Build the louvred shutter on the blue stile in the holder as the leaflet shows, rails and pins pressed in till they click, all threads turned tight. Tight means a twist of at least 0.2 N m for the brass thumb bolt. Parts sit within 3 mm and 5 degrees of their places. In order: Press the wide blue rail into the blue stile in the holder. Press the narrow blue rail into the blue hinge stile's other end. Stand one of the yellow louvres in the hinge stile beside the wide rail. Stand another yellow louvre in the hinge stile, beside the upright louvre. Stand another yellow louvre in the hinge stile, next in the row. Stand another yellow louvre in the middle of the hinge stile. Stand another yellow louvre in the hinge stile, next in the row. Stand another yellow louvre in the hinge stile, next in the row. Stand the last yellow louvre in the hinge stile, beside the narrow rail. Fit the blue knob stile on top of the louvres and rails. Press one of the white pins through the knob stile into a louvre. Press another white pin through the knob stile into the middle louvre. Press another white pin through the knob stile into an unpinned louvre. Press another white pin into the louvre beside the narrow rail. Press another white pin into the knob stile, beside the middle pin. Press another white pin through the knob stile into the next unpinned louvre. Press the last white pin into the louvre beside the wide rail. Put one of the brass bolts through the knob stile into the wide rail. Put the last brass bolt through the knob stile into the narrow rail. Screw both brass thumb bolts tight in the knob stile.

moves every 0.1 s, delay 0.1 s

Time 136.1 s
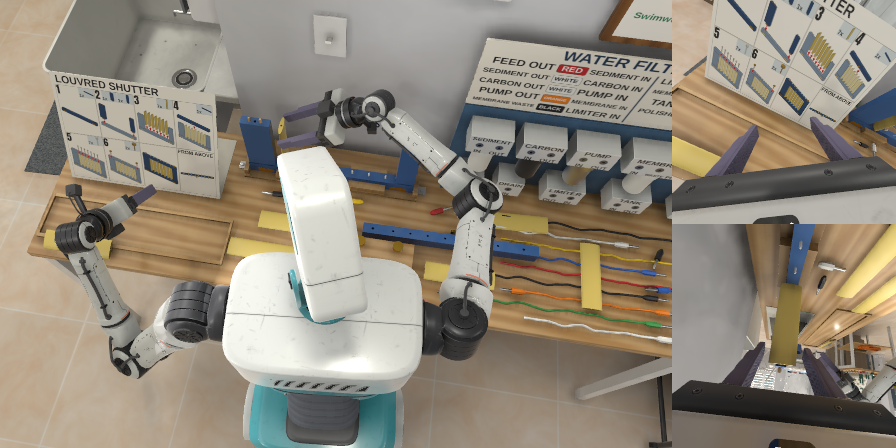C565 R473781444417554512485499401070e580761385 L379802406510571570587459529096e393808312

R527481490496502500540
R528488483492504500540
R531496474487508499533
R535503466483511499500
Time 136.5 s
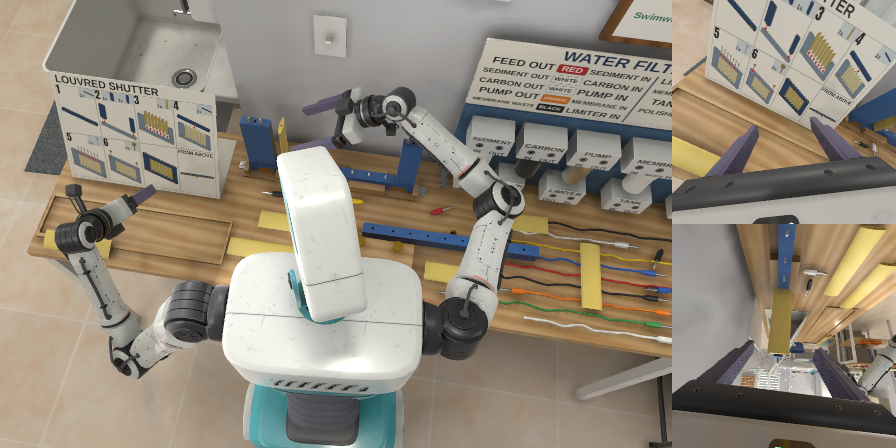C565 R486776435419557512476485404110e593759380 L379802406510571570587459529096e393808312

R538507462480513499500
R540510462478515499500
R542510463478515499500
R543511464478515499500
